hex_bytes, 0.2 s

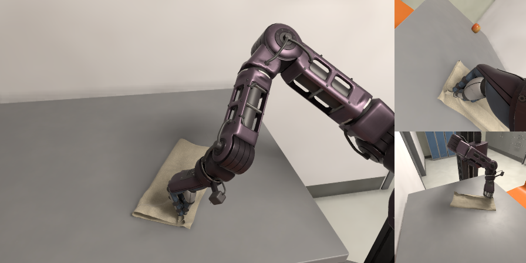R -13 572 518, 0 100 0, -95 0 31, 0, tips 12 35 105, 19 41 105, 3 41 105, -11 38 103, -24 40 91. Camera 1327, 2 57 82, 100 -4 0

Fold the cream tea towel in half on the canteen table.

800800800800800800FFF800800800800800800800800800800800800800800800
